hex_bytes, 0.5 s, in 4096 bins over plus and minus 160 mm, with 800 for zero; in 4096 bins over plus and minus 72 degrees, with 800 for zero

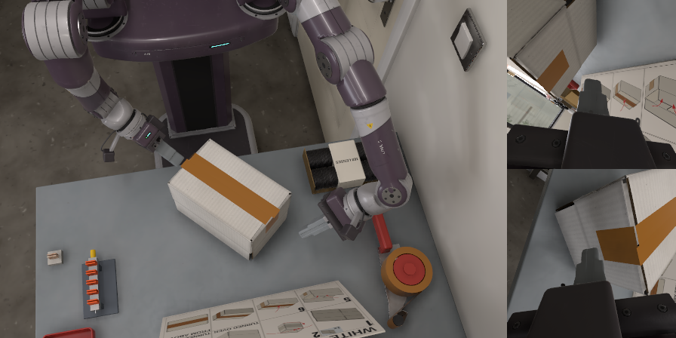R -170 1081 525, 67 69 -29, 48 -69 -53, 0. L 130 1062 341, -70 69 -18, 58 41 -71, 0. Base. Camera 1205, 1 91 42, 100 -1 0

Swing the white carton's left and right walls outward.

7FD7F9805800800800FFF8167AD9AC88F7FB86CFFF800800800
